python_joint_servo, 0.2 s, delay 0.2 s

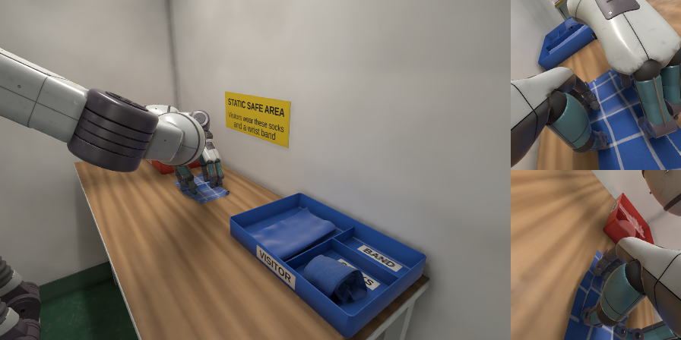R joints 65 35 -85 87 85 -40 -51, 651 -12 21, 21 2 -98, 0 100 2, 69, tips 21 14 153, 30 103 154, 6 102 155. L joints 54 12 -45 56 73 -74 -68, 743 -13 21, -3 -1 -100, 0 100 -1, 47, tips 21 -24 153, 30 -92 154, 5 -92 154. Torso joints 569. Base. Camera 273 -976 477, 55 75 -36, 81 -59 1
right.servo_j([1.132, 0.612, -1.488, 1.524, 1.484, -0.694, -0.897])
right.gripper.move(0.069)
right.move_thumb(0.021, 0.014, 0.153)
right.move_index(0.030, 0.103, 0.154)
right.move_middle(0.006, 0.102, 0.155)
left.servo_j([0.944, 0.208, -0.789, 0.972, 1.282, -1.291, -1.187])
left.gripper.move(0.047)
left.move_thumb(0.021, -0.024, 0.153)
left.move_index(0.030, -0.092, 0.154)
left.move_middle(0.005, -0.092, 0.154)
torso.move(0.569)
base.move(0.000, 0.000, 0.000)

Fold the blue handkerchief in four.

right.servo_j([1.129, 0.618, -1.485, 1.523, 1.490, -0.694, -0.908])
right.gripper.move(0.068)
right.move_thumb(0.021, 0.013, 0.153)
right.move_index(0.030, 0.100, 0.155)
left.servo_j([0.944, 0.208, -0.788, 0.968, 1.283, -1.289, -1.191])
left.gripper.move(0.048)
left.move_thumb(0.021, -0.024, 0.154)
left.move_middle(0.006, -0.093, 0.154)
